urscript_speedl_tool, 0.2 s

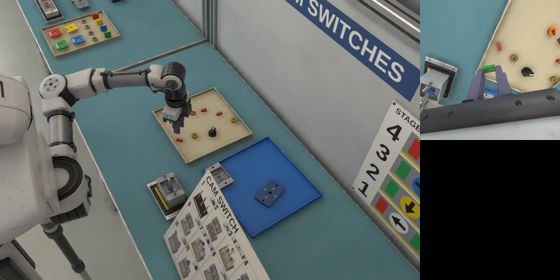R -108 1033 905, 0 100 0, 37 0 93, 21. Base. Camera 1153, 0 77 63, 100 0 0

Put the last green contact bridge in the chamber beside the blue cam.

speedl(in_tool([-0.050, -0.194, -0.041, 0.02, 0.02, 0.74]), a=5)
rq_move(215)
set_base([0.000, 0.000, 0.00])
